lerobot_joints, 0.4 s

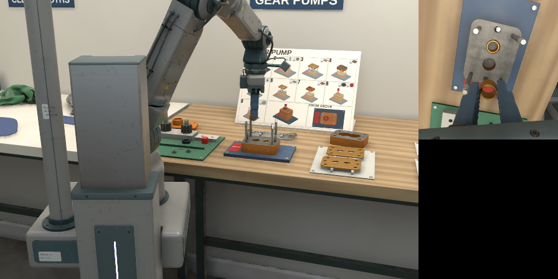R joints -75 -24 -110 111 -25 63 65, 341 -319 119, 0 1 -100, -100 0 0, 21. Torso joints 446. Camera -1068 -212 492, 95 2 -31, 2 -100 -1
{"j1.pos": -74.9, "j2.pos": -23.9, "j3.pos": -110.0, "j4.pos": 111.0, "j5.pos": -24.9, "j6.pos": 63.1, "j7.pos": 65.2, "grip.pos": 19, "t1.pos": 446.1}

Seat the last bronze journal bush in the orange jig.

{"j1.pos": -79.3, "j2.pos": -28.4, "j3.pos": -116.0, "j4.pos": 114.5, "j5.pos": -30.8, "j6.pos": 56.3, "j7.pos": 71.2, "grip.pos": 0, "t1.pos": 446.2}
